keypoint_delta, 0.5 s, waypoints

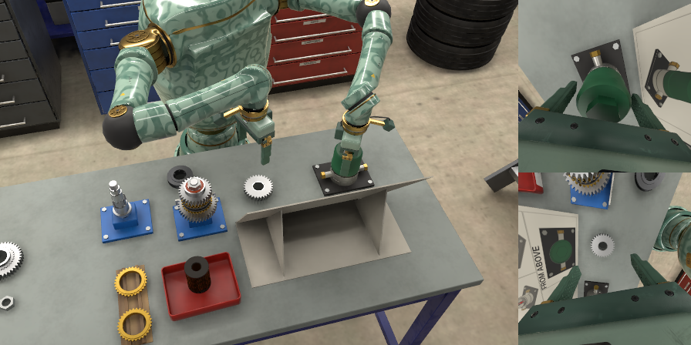R -5 920 824, 1 100 0, -57 1 82, 90. L 252 1018 876, 0 100 0, -27 0 -96, 96. Base. Camera 1105, 1 78 63, 100 -1 0

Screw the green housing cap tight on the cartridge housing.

L500499500602501521398500482 B500500500
